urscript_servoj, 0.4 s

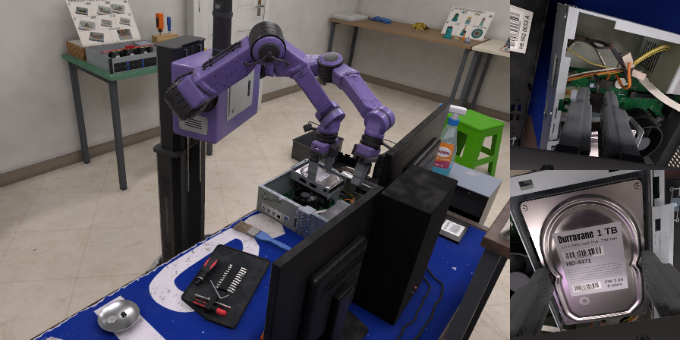R joints 135 -9 35 99 -14 -49 82, 444 4 857, -1 1 -100, 30 96 1, 89. L joints 98 13 68 66 100 79 6, 572 -1 864, -10 -28 -95, -24 -92 30, 13. Torso joints 695. Base. Camera 706 -1216 1532, -33 81 -49, 91 42 7
servoj([2.3635, -0.1508, 0.6119, 1.7285, -0.2419, -0.8530, 1.4296]) # right
rq_move(14) # right
servoj([1.7124, 0.2308, 1.1874, 1.1512, 1.7408, 1.3836, 0.1120]) # left
rq_move(218) # left
set_torso([0.695])
set_base([0.000, 0.000, 0.0000])

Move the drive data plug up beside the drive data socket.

servoj([2.3701, -0.1646, 0.6126, 1.7229, -0.2349, -0.8638, 1.4411]) # right
rq_move(0) # right
servoj([1.7129, 0.2327, 1.1877, 1.1541, 1.7402, 1.3811, 0.1140]) # left
rq_move(228) # left
set_base([0.000, 0.000, -0.0003])
